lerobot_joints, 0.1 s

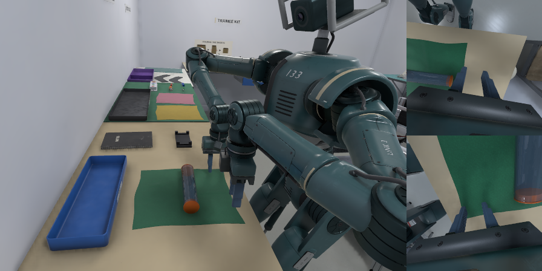R joints 96 19 -119 125 -101 65 17, 286 -50 24, 0 -1 -100, 100 0 0, 34. L joints 67 67 -68 140 -94 97 66, 295 231 122, -1 -1 -100, 9 100 -1, 34. Torso joints 415. Base. Camera 452 694 493, -13 -90 -41, -99 12 6
{"right_j1.pos": 96.4, "right_j2.pos": 18.6, "right_j3.pos": -119.0, "right_j4.pos": 125.2, "right_j5.pos": -100.9, "right_j6.pos": 65.0, "right_j7.pos": 17.5, "right_grip.pos": 31, "left_j1.pos": 67.4, "left_j2.pos": 67.0, "left_j3.pos": -68.0, "left_j4.pos": 139.8, "left_j5.pos": -94.1, "left_j6.pos": 97.0, "left_j7.pos": 65.9, "left_grip.pos": 31, "t1.pos": 415.2, "forward.pos": 0.0, "left.pos": 0.0, "turn_left.pos": 0.0}

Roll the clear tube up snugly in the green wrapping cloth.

{"right_j1.pos": 96.3, "right_j2.pos": 18.6, "right_j3.pos": -119.0, "right_j4.pos": 125.1, "right_j5.pos": -100.9, "right_j6.pos": 65.0, "right_j7.pos": 17.4, "right_grip.pos": 31, "left_j1.pos": 67.2, "left_j2.pos": 65.7, "left_j3.pos": -69.2, "left_j4.pos": 140.1, "left_j5.pos": -95.4, "left_j6.pos": 96.6, "left_j7.pos": 76.9, "left_grip.pos": 31, "t1.pos": 415.4, "forward.pos": 0.0, "left.pos": 0.0, "turn_left.pos": 0.0}
